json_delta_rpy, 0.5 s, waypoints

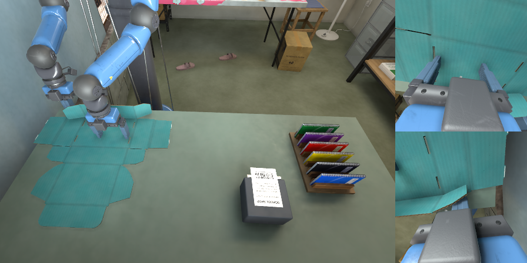R 379 -125 866, 20 6 -98, 6 -100 -5, 0. L 467 73 855, 1 0 -100, 4 -100 0, 94. Base. Camera 880 422 1455, -60 -4 -80, -8 100 1

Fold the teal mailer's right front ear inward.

{"right": {"position": {"x": 51.4, "y": 55.8, "z": 10.5}, "rotation": {"roll": 8.5, "pitch": 11.2, "yaw": 1.7}, "grip": 0.01}, "left": {"position": {"x": -2.8, "y": 1.4, "z": -13.2}, "rotation": {"roll": 0.1, "pitch": 0.2, "yaw": -0.5}}, "base": {"forward": 0.0, "left": 0.1, "turn_left": 0.0}}
